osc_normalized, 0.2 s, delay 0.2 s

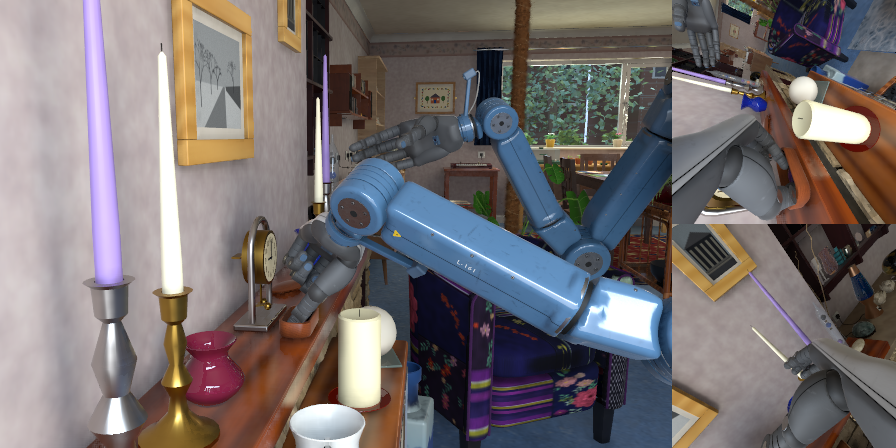R 762 -157 292, 69 67 -28, 67 -74 -11, 136, tips 21 -15 175, 30 148 177, 6 149 178, -18 150 173, -40 147 146. L 859 228 25, 57 -1 -82, -1 100 -2, 13, tips 21 -41 175, 22 -89 176, 9 -62 99, -14 -57 89, -30 -57 80. Camera 660 1117 315, 15 -98 -15, -99 -15 0

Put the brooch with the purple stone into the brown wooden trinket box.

[0.000, 0.000, 0.000, 0.000, 0.000, 0.000, -1.00, 0.000, 0.000, 0.000, 0.000, 0.000, 0.000, 0.000, 0.000, 0.000, 0.000, 0.000, 0.000, 0.000, 0.000, 0.000, -0.010, 0.053, -0.002, -0.001, 0.001, 0.024, 0.66, 0.000, 0.000, 0.000, -0.002, 0.006, 0.004, 0.000, 0.004, 0.007, 0.000, 0.001, 0.007, 0.000, 0.006, 0.000]
